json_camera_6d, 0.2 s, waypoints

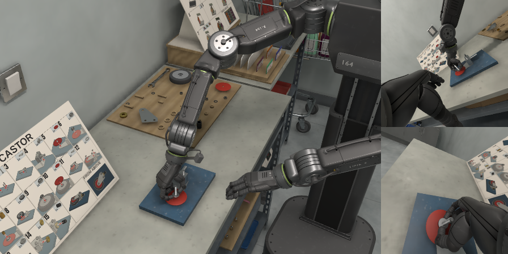R -45 209 1226, 28 78 56, -81 51 -29, 8, tips 15 24 91, 15 53 91, 5 36 57, -8 35 50, -18 34 46. L 152 189 1103, -29 74 61, 95 30 9, 81, tips 13 10 103, 18 -89 104, 3 -90 105, -11 -90 102, -24 -88 86. Base. Camera 938, 0 -79 -61
{"right": {"position": [-0.045, 0.209, 1.226], "rotation": [0.511, 0.375, -0.773, -0.812, 0.507, -0.291], "gripper": 0.008, "thumb": [0.015, 0.024, 0.091], "index": [0.015, 0.053, 0.091], "middle": [0.005, 0.036, 0.057], "ring": [-0.008, 0.035, 0.050], "little": [-0.018, 0.034, 0.046]}, "left": {"position": [0.152, 0.189, 1.103], "rotation": [0.112, -0.606, 0.788, 0.950, 0.297, 0.093], "gripper": 0.081, "thumb": [0.013, 0.010, 0.103], "index": [0.018, -0.089, 0.104], "middle": [0.003, -0.090, 0.105], "ring": [-0.011, -0.090, 0.102], "little": [-0.024, -0.088, 0.086]}, "base": [0.000, 0.000, 0.000]}

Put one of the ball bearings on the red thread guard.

{"right": {"position": [-0.045, 0.209, 1.226], "rotation": [0.511, 0.375, -0.773, -0.812, 0.506, -0.291], "gripper": 0.005, "thumb": [0.015, 0.026, 0.090], "index": [0.015, 0.051, 0.091], "middle": [0.005, 0.036, 0.057], "ring": [-0.008, 0.035, 0.050], "little": [-0.017, 0.034, 0.046]}, "left": {"position": [0.152, 0.189, 1.103], "rotation": [0.112, -0.606, 0.787, 0.950, 0.297, 0.093], "gripper": 0.081, "thumb": [0.013, 0.010, 0.103], "index": [0.018, -0.089, 0.104], "middle": [0.003, -0.090, 0.105], "ring": [-0.011, -0.090, 0.102], "little": [-0.024, -0.088, 0.086]}, "base": [0.000, 0.000, 0.000]}
